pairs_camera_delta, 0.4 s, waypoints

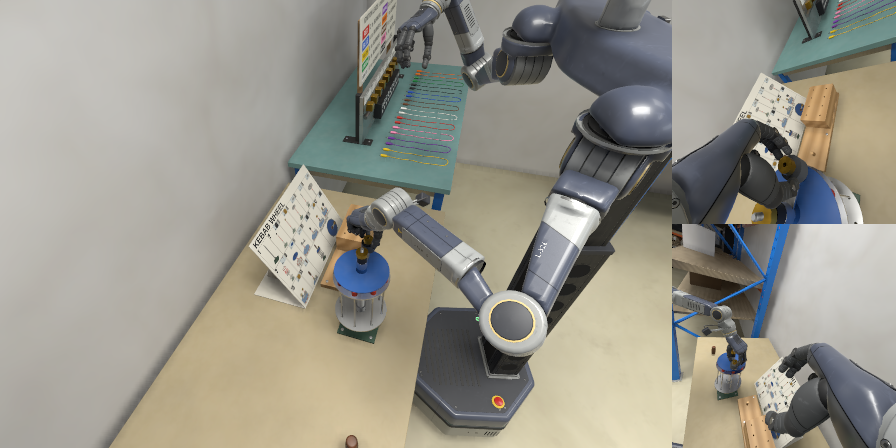R 215 -436 966, 0 94 35, -83 20 -52, 56, tips 15 11 124, 24 82 125, 7 82 126, -10 40 66, -21 39 60. L 89 39 950, 4 71 70, 42 63 -66, 32, tips 15 -23 124, 24 -70 125, 6 -71 125, -10 -40 66, -21 -39 59. Base. Camera 1753, -4 -71 -71

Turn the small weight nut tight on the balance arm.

R: position x=+0 y=+0 z=+0 thumb thumb_x=+0 thumb_y=+0 thumb_z=+0 index index_x=+0 index_y=+0 index_z=+0 middle middle_x=+0 middle_y=+0 middle_z=+0 ring ring_x=+0 ring_y=+0 ring_z=-1 little little_x=+0 little_y=+0 little_z=+0 | L: position x=+0 y=+0 z=+0 rotation rx=-2.1 ry=-31.4 rz=-31.2 grip=+1 thumb thumb_x=+0 thumb_y=+0 thumb_z=+0 index index_x=+1 index_y=+0 index_z=+0 middle middle_x=+0 middle_y=+0 middle_z=+0 ring ring_x=+0 ring_y=+0 ring_z=+0 little little_x=+0 little_y=+0 little_z=+0
